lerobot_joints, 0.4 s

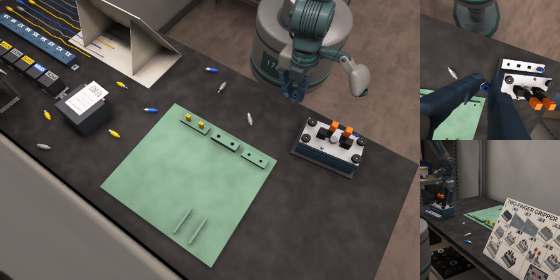R joints -15 11 134 14 32 7, 390 130 145, 3 14 -99, 6 99 14, 16. Torso joints 220. Base. Camera 948 195 810, -41 -27 -87, -53 85 -1
{"j1.pos": -15.3, "j2.pos": 11.2, "j3.pos": 133.9, "j4.pos": 13.6, "j5.pos": 32.0, "j6.pos": 7.5, "grip.pos": 18, "t1.pos": 219.9, "forward.pos": 0.0, "left.pos": 0.0, "turn_left.pos": 0.0}

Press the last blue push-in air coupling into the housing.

{"j1.pos": -28.1, "j2.pos": 16.7, "j3.pos": 133.9, "j4.pos": 15.8, "j5.pos": 26.5, "j6.pos": 11.4, "grip.pos": 1, "t1.pos": 219.9, "forward.pos": 0.0, "left.pos": 0.0, "turn_left.pos": 0.0}
